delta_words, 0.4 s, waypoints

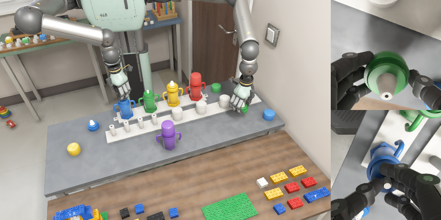R -274 791 973, 3 100 -3, 78 -4 -62, 10, tips 0 -13 145, 23 1 145, 0 15 148, -23 4 145. L 310 862 920, 1 100 1, 85 -1 53, 50, tips 0 36 144, 23 -24 145, 0 -32 147, -23 -24 145. Base. Camera 933, -5 68 73, 100 7 0

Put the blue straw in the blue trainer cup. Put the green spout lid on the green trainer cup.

R left 1 up 3 tipaway 0 open 14t500491500i500515501m500508499r500513501 L left 121 up 93 away 22 ccw 4 close 15t500453478i500523492m500534489r500523492 B500500500
